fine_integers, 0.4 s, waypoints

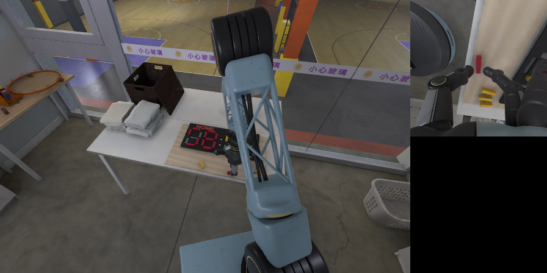R 555 -68 63, 0 0 -100, 97 -23 0, 20, tips 0 -23 176, 30 122 159, 0 20 178, -30 125 157. Camera 18 188 928, 67 -13 -73, -19 -98 0
55490,-6849,6331,24658,19449,51,1974,0,-2285,17582,3034,12213,15933,0,2019,17813,-3034,12483,15671

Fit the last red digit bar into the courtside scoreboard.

55503,-6766,3476,24662,19445,49,2044,0,-2263,17589,3034,12544,15608,0,2073,17808,-3034,12447,15705
